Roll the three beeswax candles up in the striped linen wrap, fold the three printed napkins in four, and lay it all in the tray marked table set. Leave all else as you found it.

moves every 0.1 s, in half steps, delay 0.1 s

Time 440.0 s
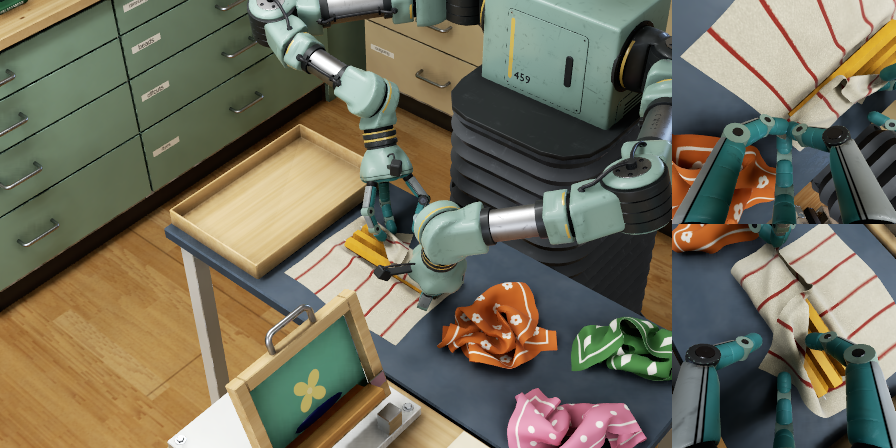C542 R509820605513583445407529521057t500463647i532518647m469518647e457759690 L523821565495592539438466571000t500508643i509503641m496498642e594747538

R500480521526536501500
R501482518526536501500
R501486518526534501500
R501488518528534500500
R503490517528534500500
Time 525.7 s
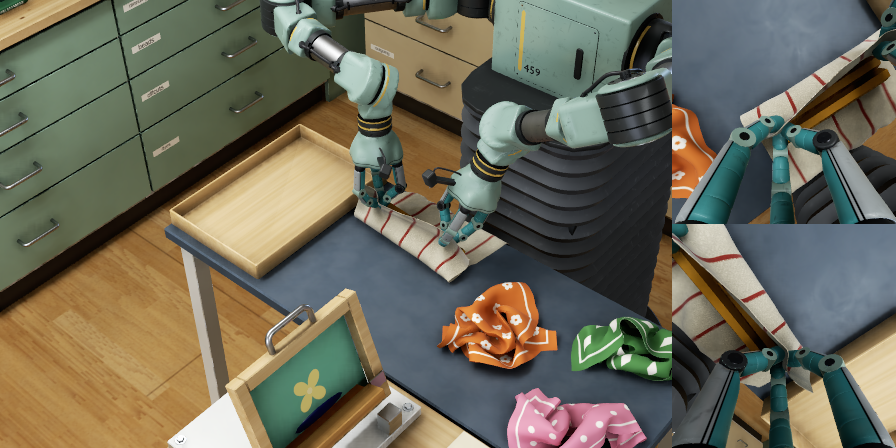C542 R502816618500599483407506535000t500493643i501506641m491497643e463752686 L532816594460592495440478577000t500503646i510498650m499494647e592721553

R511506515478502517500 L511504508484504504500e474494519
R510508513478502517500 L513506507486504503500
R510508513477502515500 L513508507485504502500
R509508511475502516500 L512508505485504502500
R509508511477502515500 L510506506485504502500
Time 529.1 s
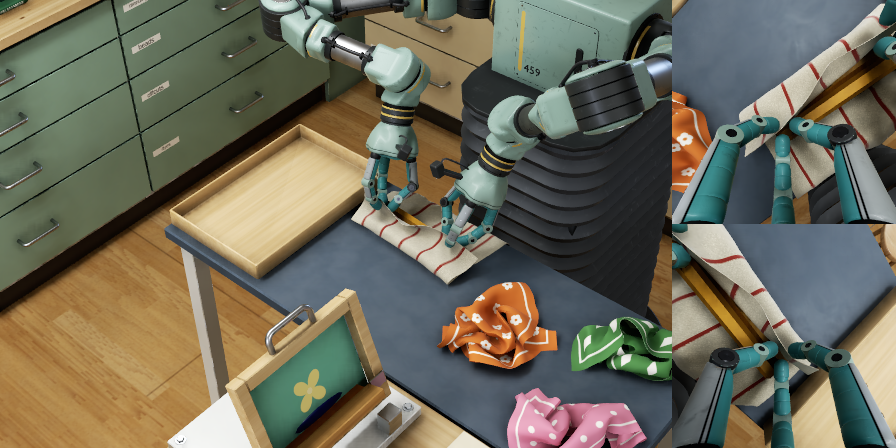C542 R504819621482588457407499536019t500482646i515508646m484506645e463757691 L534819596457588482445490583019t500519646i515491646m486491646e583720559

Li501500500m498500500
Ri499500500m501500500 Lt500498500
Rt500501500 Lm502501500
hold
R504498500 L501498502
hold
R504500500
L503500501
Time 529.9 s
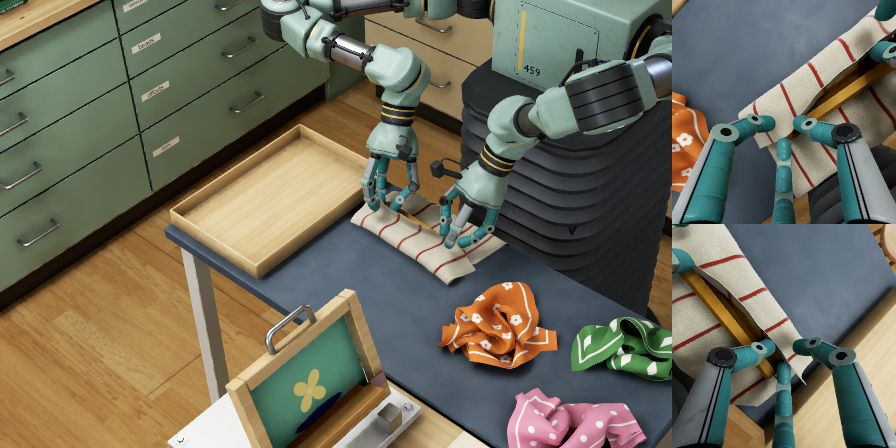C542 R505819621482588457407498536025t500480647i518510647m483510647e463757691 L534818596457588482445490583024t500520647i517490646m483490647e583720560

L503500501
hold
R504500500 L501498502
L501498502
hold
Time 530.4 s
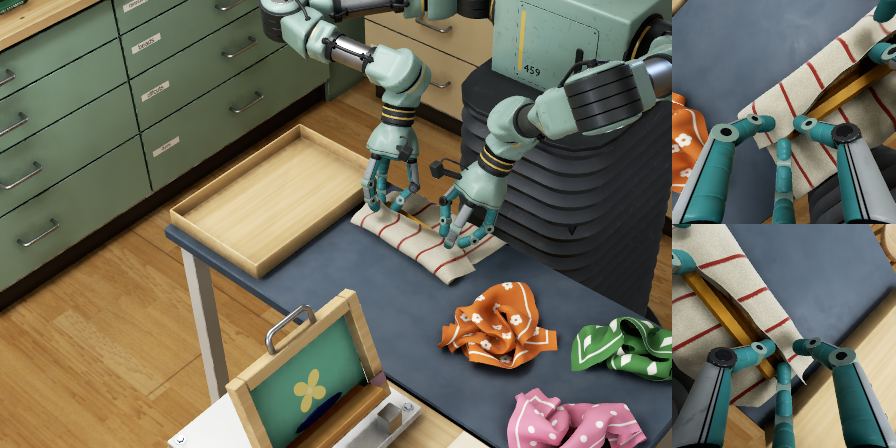C542 R505819621482588457407498536024t500480647i518510647m483510647e463757691 L534819596457588482445490583024t500520647i517490646m483490647e583720560

hold
hold
B494500500
B481500500
B465500500
B453500500
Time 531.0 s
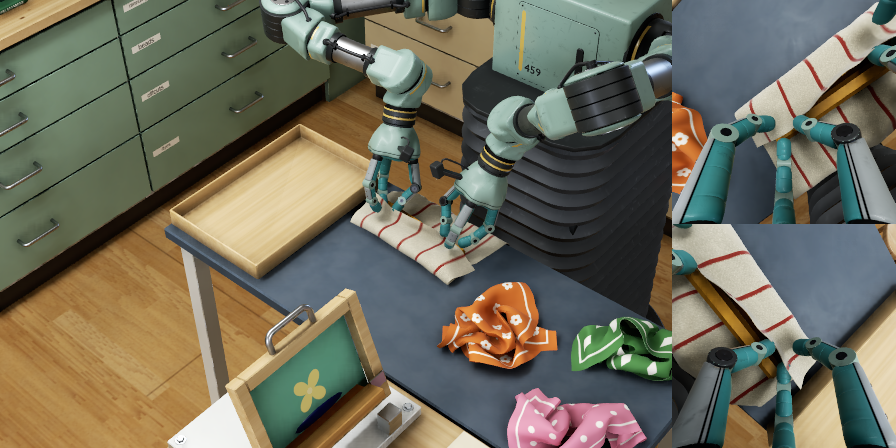C542 R506820622482589457407499536024t500480647i518510647m483510647e465758693 L535820598457589482444490583024t500520647i517490646m483490647e585720562

B448500500
B451500500
R497500495500500500500 B460500500
B475500500
hold
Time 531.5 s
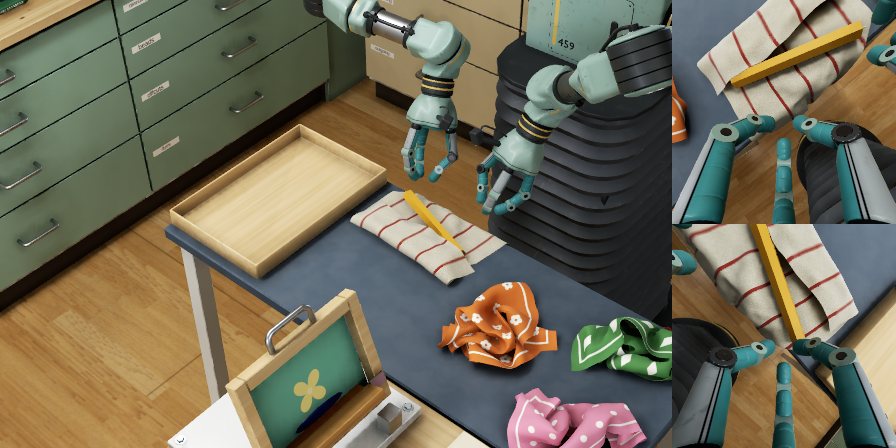C542 R525818643481588456407498536024t500480647i518510647m483510647e481758711 L554818618456588481445490583024t500520647i517490646m483490647e601720580

R496502493
hold
hold
hold
hold
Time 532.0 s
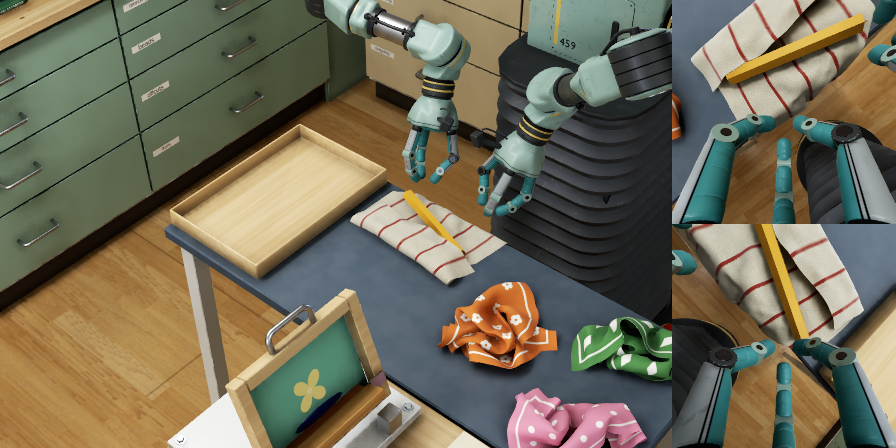C542 R524820642482588457407499536024t500480647i518510647m483510647e483758713 L553819617457588482444490582024t500520647i517490646m483490647e603721582

hold
hold
hold
hold
hold
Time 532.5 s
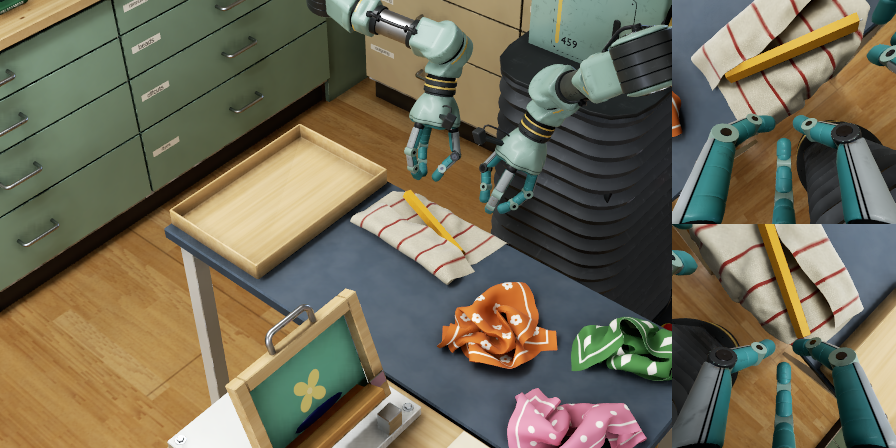C542 R525819643482588457407498536024t500480647i518510647m483510647e483758713 L554819618457588482445490583024t500520647i517490646m483490647e603720582

hold
R504496495498510497500t500494500i505503500m494504500 L504498500502500499500t500507500i506497500m494496500
R503494489496520493500t500485500i513508500m487508500 L505498497503500498500t500515500i513493500m487492500
R502494483495530491500 L507500496505500497500
R503492480495532491500 L509500495505502497500
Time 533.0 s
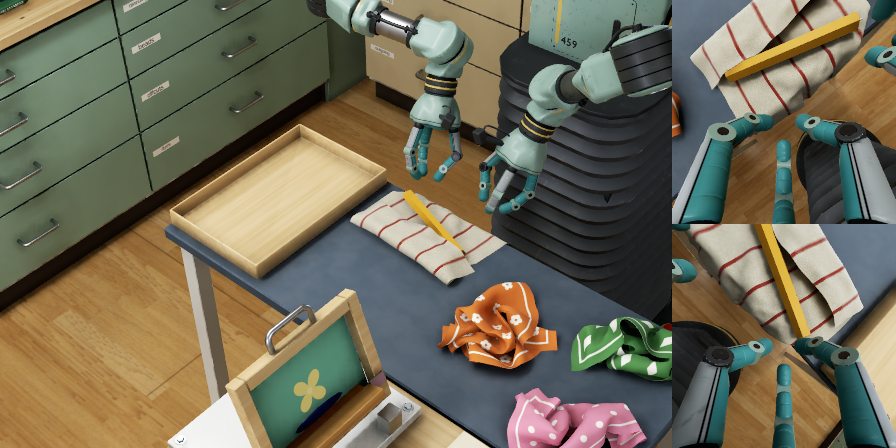C542 R525819643481588457408500540035t500474647i522512647m478513647e483758712 L554819618457589482444489583036t500527647i522488646m478487647e603720581

R503494480495534491500 L511502496505502497500m496498500
R501494481494534490500 L513502495505502497500
R499494482492534491500 L516504496507500496500
R498494480492534491500 L518506495507500496500
R496496481494534490500 L519506494508500498500
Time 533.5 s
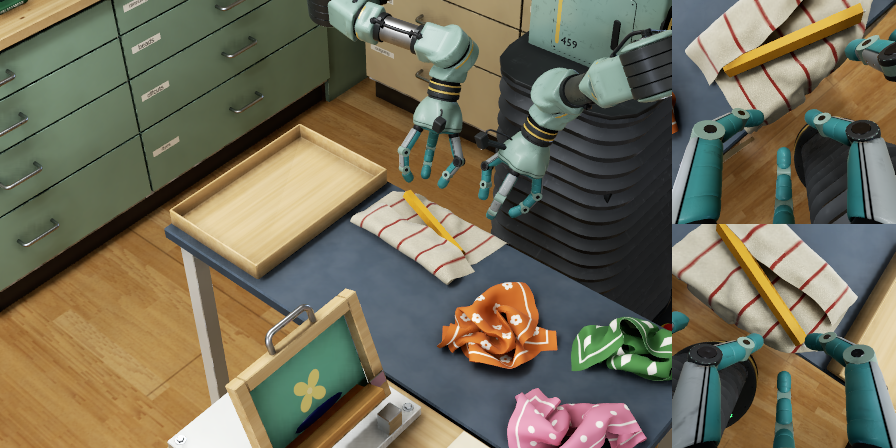C542 R525818639478588458420508560054t500465647i531518647m470518647e484760707 L556820617459590486445487583054t500535647i530483646m470482647e606721579

R498496480494534490500 L519508494506502499500
R496496481495532491500 L521508493505502497500
R496496481493532492500 L521510493505502497500e526520476
R495496482493532492500 L521510493507500496500e527526475
R495498482494534490500 L523512492507500496500e533532470
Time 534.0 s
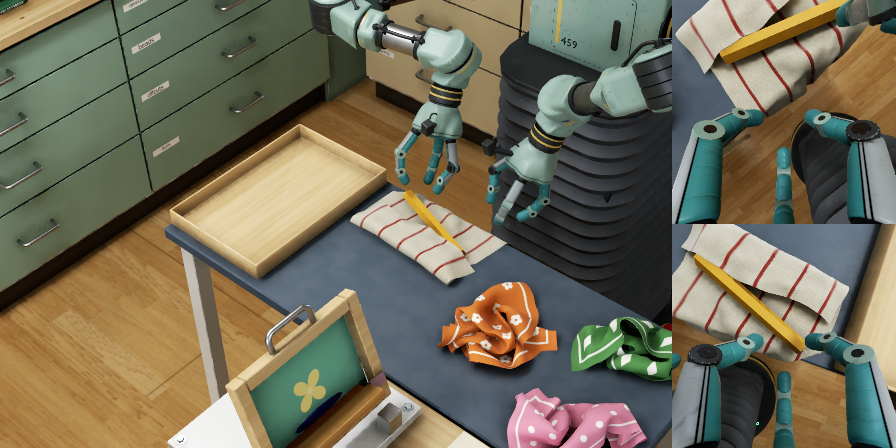C542 R524818635474588460437516576054t500465647i531518647m470518647e485762702 L560822616461591491445485582054t500535647i530483646m470482647e611723575

R494498481494534490500e505502481 L523512492e533534470
R492498482494532490500e504492482 L525516491505502497500e535538469
R490502483494524494500 L526524490e533546470
R490508483 L531532490e532552471
R490514483 L531540490e532562471
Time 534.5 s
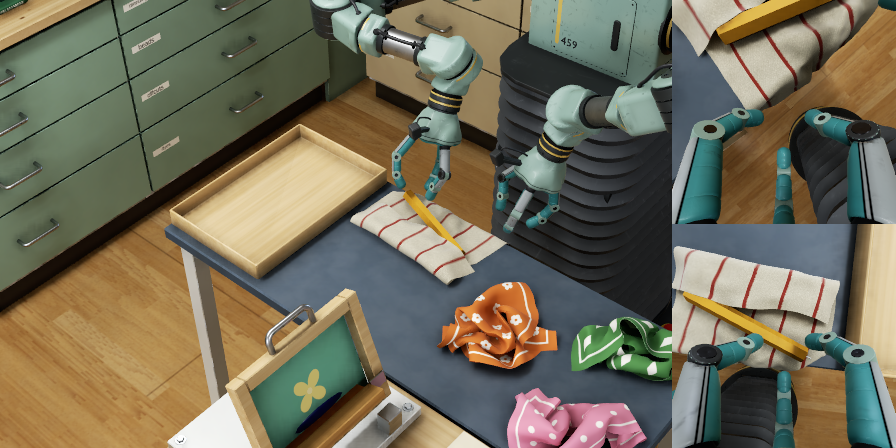C542 R522818631472588463456523587054t500465647i531518647m470518647e486762699 L564825614463593495446483582054t500535647i530483646m470482647e618730569

R488516484500500500500 L531542490e533568472
R488512484 L525536491e532562475
R487506485 L521528493e525552484
R487502485 L515520494e521542488
R487500485 L511516496e519534489
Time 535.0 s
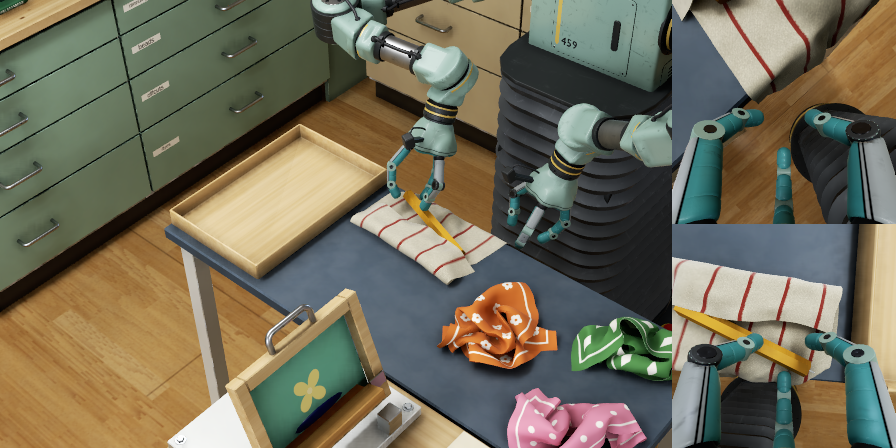C542 R519821627471588463458523588054t500465647i531518647m470518647e486764698 L569833612463593495446483582054t500535647i530483646m470482647e624742564

R487500485 L510512497e517524490
R487498485 L507508496
R486498487 L505506497
R486498487
R486498487
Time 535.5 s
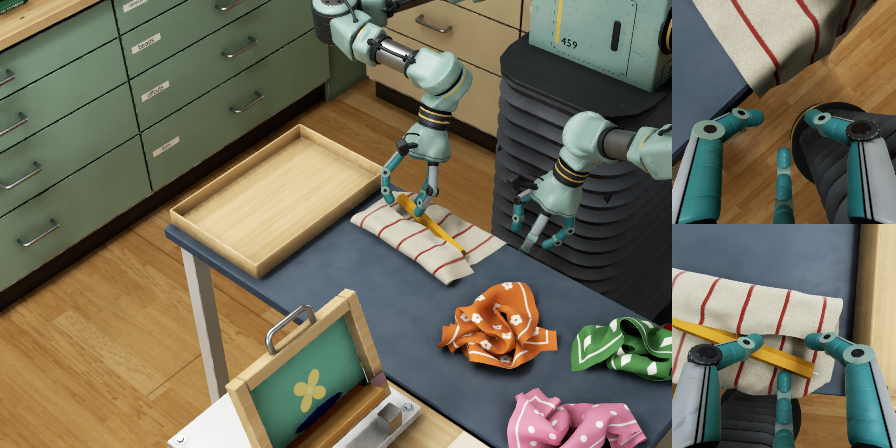C542 R516821624471588463458523588054t500465647i531518647m470518647e487764698 L571836611463593495446483582054t500535647i530483646m470482647e627747563

R487498485
R487496485
R487496485
R488496486
R488498486
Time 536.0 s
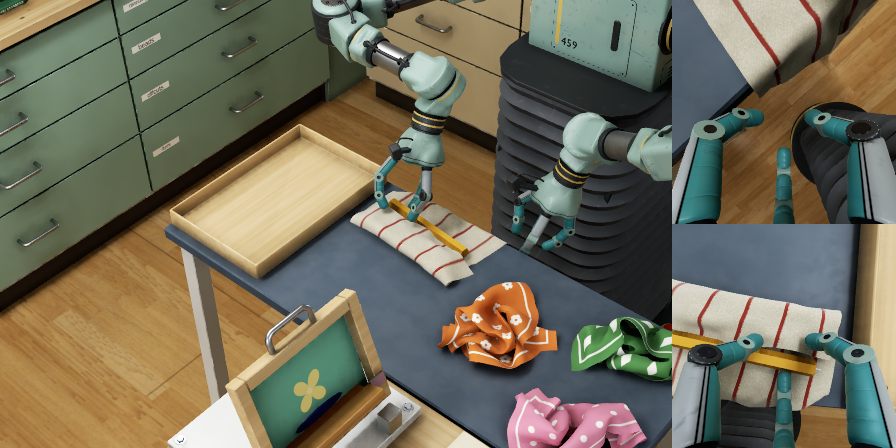C542 R513821621471588463458523588054t500465647i531518647m470518647e487764697 L571836611463593495446483582054t500535647i530483646m470482647e627747563

R488498486
R486498487
R490498490
hold
hold
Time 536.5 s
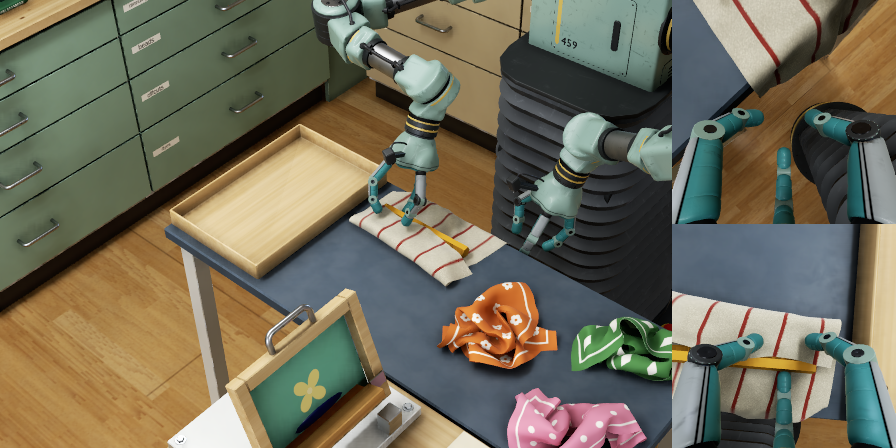C542 R511821618471588463458523588055t500465647i531518647m470518647e487764697 L571836611463593495446483582054t500535647i530483646m470482647e627747563

hold
hold
hold
Rm500499500
hold
L501500502
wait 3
R503496505
R508494509
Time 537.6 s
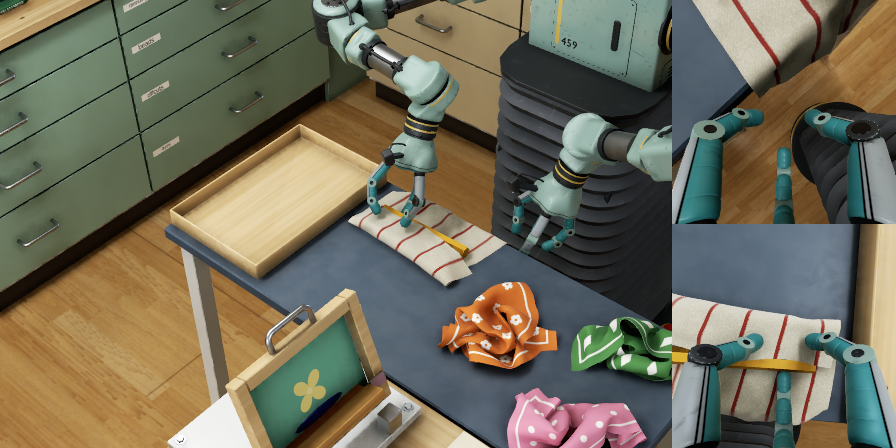C542 R510821617471588463458523588055t500465647i531518647m469517647e487765697 L571836611463593495446483582054t500535647i530483646m470482647e627747563

R512492516
R516490521
R520484523
R522478527
R526470529
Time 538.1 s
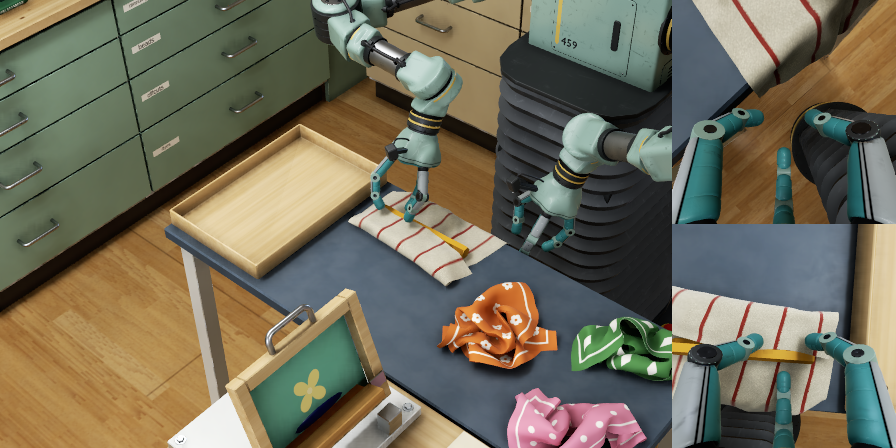C542 R512820620471588463458523588054t500465647i531518647m470517647e486764698 L571836611463593495446483582054t500535647i530483646m470482647e627747563

R527468531
R521474525m500501500
R513484515
hold
hold
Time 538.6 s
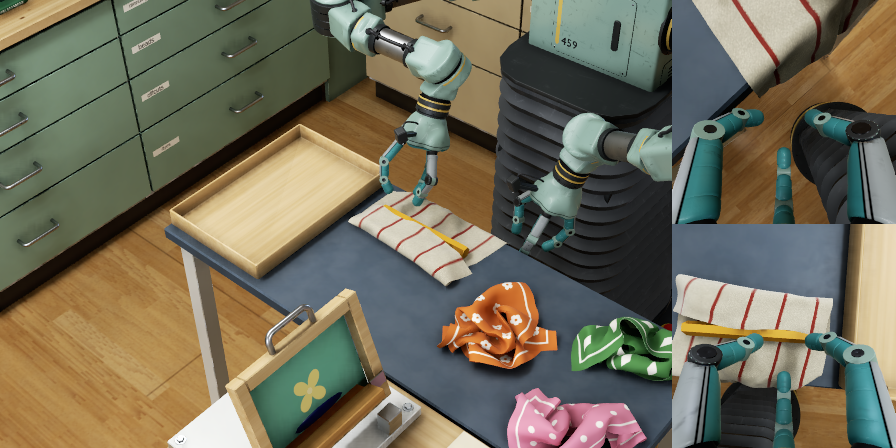C542 R516816625471588463458524588054t500465647i531518647m470518647e486760699 L571836611463593495446483582054t500535647i530483646m470482647e627747563

hold
hold
L500496500 B499500500
L498496497 B497500500
L493496492 B495500500
L491498489 B492500500
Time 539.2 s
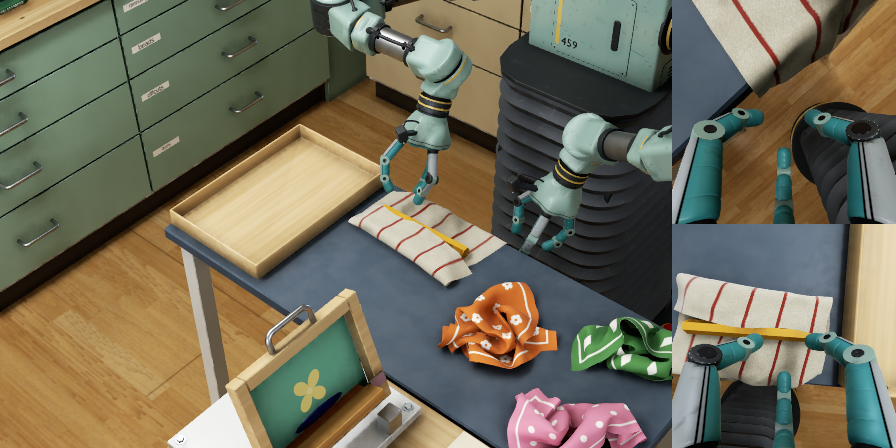C542 R517815626471588463458523588055t500465647i531518647m470518647e486760699 L571836611463593495446483582054t500535647i530483646m470482647e627747563

L487498485 B490500500
L483498482 B489500500
L478498478 B488500500
R500498500 L476498474 B486500500
L475498473 B485500500
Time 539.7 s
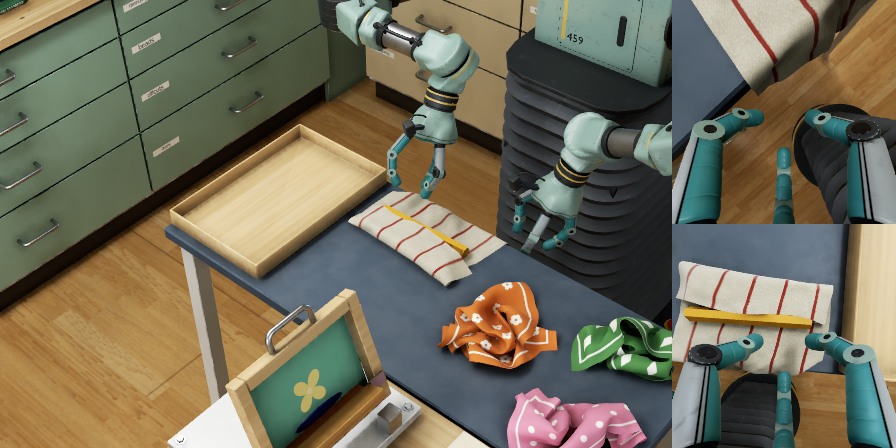C542 R520815630471588463458523588055t500465647i531518647m470518647e490760703 L572836611463593495446483582054t500535647i530483646m470482647e631747567

L475496473 B484500500
L473496472 B484500500
L472498470 B484500500
L472498470 B484500500
L472498470 B485500500
